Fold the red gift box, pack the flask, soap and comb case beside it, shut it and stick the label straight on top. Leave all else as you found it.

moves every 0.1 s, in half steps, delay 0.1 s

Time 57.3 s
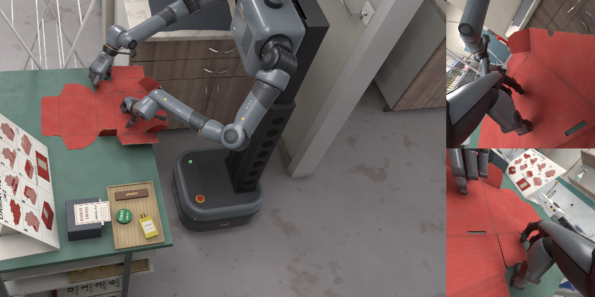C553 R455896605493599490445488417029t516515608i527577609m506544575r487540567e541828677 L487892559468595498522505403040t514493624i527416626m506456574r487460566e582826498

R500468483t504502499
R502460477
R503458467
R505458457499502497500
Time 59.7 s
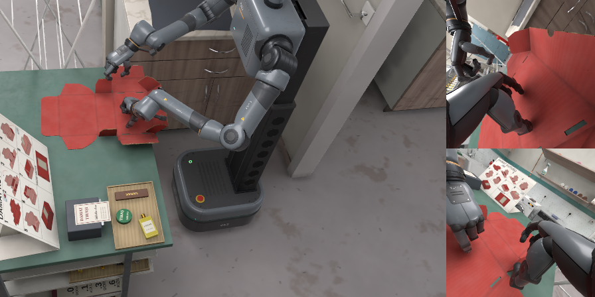C553 R474872597485596478423475442029t517516608i527577609m506544575r487540567e567838684 L487892559468595498522505403040t514492624i527415626m506456574r487460566e582826498

R553538583495498515500
R553544583496498516500
R553546583497498514500
R553546583495498513500
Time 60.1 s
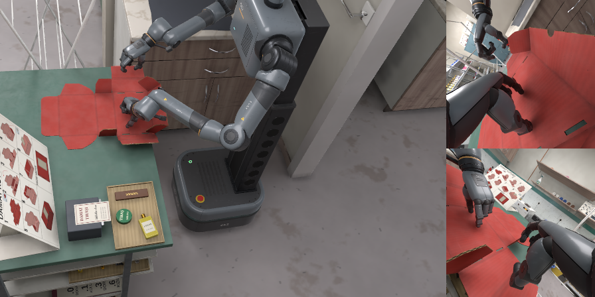C553 R486879615475593475427464442029t517516608i527577609m506544575r487540567e588832696 L487892559468595497522505403040t514492624i527415626m506456574r487460566e582826498

R551548582495498513500
R548544577495500513500
R529530549497500508500
hold
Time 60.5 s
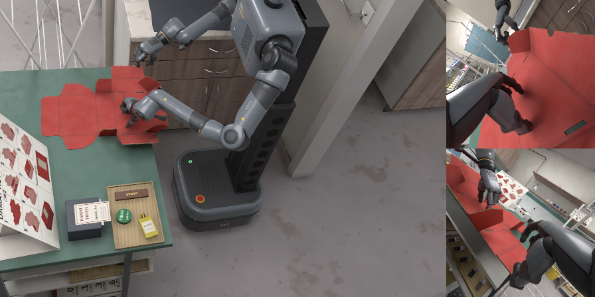C553 R498887632466589471431455443029t517516608i527577609m506544575r487540567e601824703 L487892559468595497522505403040t514492624i527415626m506456574r487460566e582826498

hold
R494504498
R496508499
R494528500
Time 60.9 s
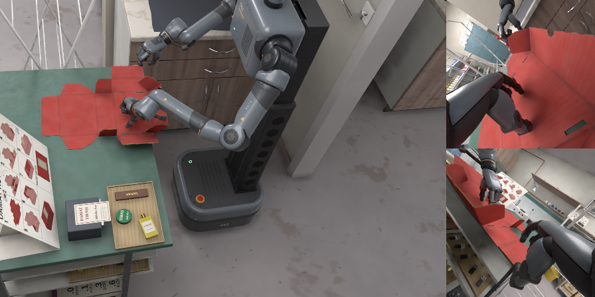C553 R498888632466589471431455443029t517516608i527577609m506544575r487540567e600824703 L487892559468595497522505403040t514492624i527415626m506456574r487460566e582826498

R489548500
R480544497500500500500
R469530493
R459516489
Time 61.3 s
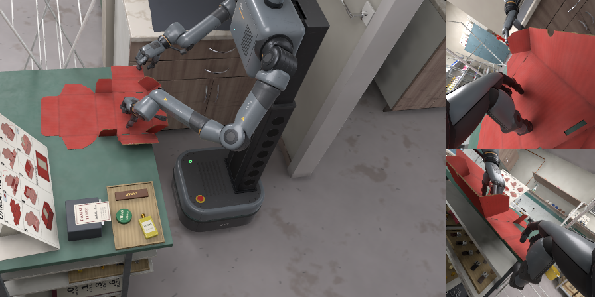C553 R495896632466589471432455443029t517516608i527577609m506544575r487540567e596828700 L487892559468595497522505403040t514492624i527415626m506456574r487460566e582826498

R458506487
R467488490503498497500
R477468492507498492500
R483452489514494484500
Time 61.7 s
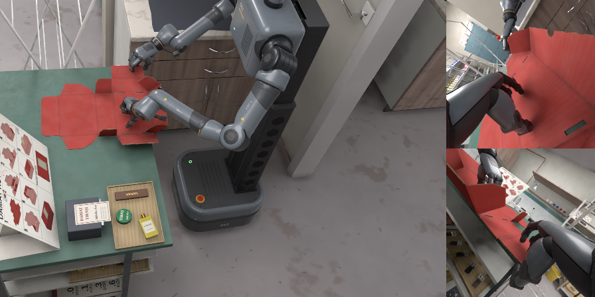C553 R489895630467590472432457441029t517516608i527577609m506544575r487540567e589828701 L487892559468595497522505403040t514492624i527415626m506456574r487460566e582826498

R487442484519490477500
R492438476521482478500
R497440467520476480500
R502444460517470483500
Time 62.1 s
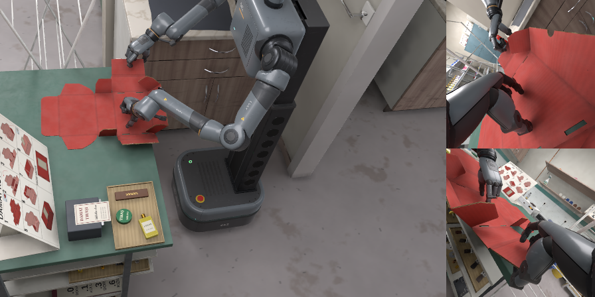C553 R488883627482597482433475430029t517515608i527577609m506544575r487540567e573816710 L487892559468595497522505403040t514493624i527415626m506456574r487460566e582826498

R506448453514466486500
R509450446509464493500t500500499
R512450438503462497500
R515458431499462497500
